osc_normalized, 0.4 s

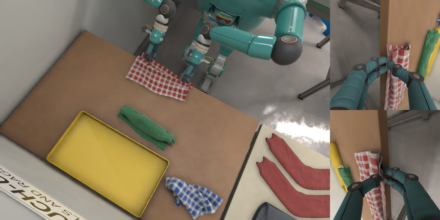R 512 -201 807, 65 1 -76, -76 1 -65, 0, tips 0 -6 142, 12 3 144, -12 3 144. L 511 -2 807, 66 1 -75, 75 -1 66, 0, tips 0 12 145, 12 -3 146, -12 -1 146. Base. Camera 971 83 1669, -31 -10 -95, -50 87 7

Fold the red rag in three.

[-0.004, 0.001, -0.004, 0.000, 0.000, 0.000, 1.00, 0.000, 0.000, 0.000, 0.000, 0.000, 0.000, 0.000, 0.000, 0.000, -0.014, -0.003, 0.014, 0.000, 0.000, 0.000, 1.00, 0.000, -0.051, -0.023, 0.000, 0.038, -0.019, 0.000, 0.036, -0.022, 0.000, 0.000, 0.000]
